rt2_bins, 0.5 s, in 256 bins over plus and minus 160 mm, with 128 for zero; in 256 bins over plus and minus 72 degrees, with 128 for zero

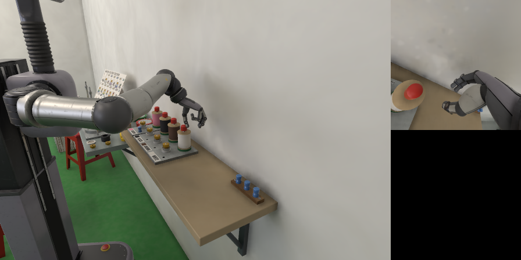R 544 7 140, 0 -2 -100, 100 2 0, 33, tips 13 16 105, 20 61 105, 6 62 106, -8 33 54. Base. Camera 491 -835 462, 7 92 -38, 100 -7 -1

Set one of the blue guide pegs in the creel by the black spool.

0 185 41 103 129 129 121 152 128 128 128 128 128 128 127 127 128 128 129 129 128 128 128
